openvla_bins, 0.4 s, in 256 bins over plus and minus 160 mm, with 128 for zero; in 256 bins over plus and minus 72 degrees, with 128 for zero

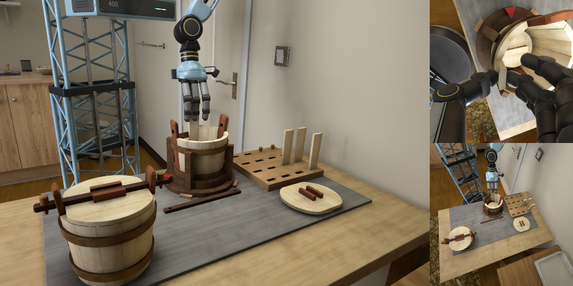R -73 -99 1024, 6 99 11, 29 9 -95, 7, tips 0 -16 175, 30 37 178, 0 14 178, -30 36 178. Base. Camera 471, 3 -94 -34

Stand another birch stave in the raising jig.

128 149 135 128 128 128 0 128 128 128 128 128 128 128 128 128 128 128 128 128 128 128
